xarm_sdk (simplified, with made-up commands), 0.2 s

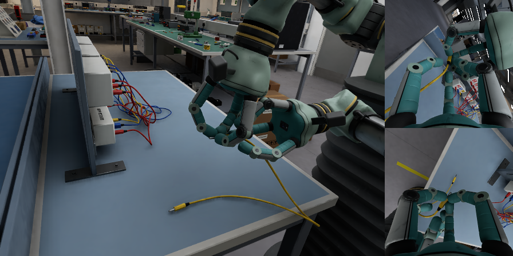R 602 -62 187, 28 -1 -96, 2 -100 2, 4, tips 0 -13 132, 4 4 132, -9 7 131. L 552 -57 190, 99 -7 -8, 8 -1 100, 26, tips 0 21 147, 19 -11 147, -18 -11 147. Base. Camera 801 231 384, -42 -79 -46, -90 43 8
right.set_servo_cartesian([602.3, -62.0, 187.0, 178.8, -16.1, 1.6])
right.set_gripper_position(23)
right.move_thumb(0.0, -12.7, 131.8)
right.move_index(4.5, 4.0, 131.6)
right.move_middle(-9.0, 6.6, 131.0)
left.set_servo_cartesian([552.0, -56.8, 190.4, 94.6, -0.1, 85.9])
left.set_gripper_position(159)
left.move_thumb(0.0, 20.7, 146.5)
left.move_index(18.8, -11.0, 146.8)
left.move_middle(-18.3, -10.8, 146.9)
base.move(0.0, 0.0, 0.0)

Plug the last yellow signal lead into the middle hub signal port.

right.set_servo_cartesian([602.2, -61.6, 186.8, 178.7, -16.1, 1.6])
right.set_gripper_position(0)
right.move_thumb(0.0, -5.6, 127.8)
right.move_index(1.5, -5.0, 126.6)
right.move_middle(-3.9, -0.4, 124.2)
left.set_servo_cartesian([567.5, -57.7, 187.9, 94.7, -0.1, 85.8])
left.move_index(18.6, -10.8, 146.7)
left.move_middle(-18.5, -11.1, 146.7)
base.move(0.0, -0.1, 0.0)
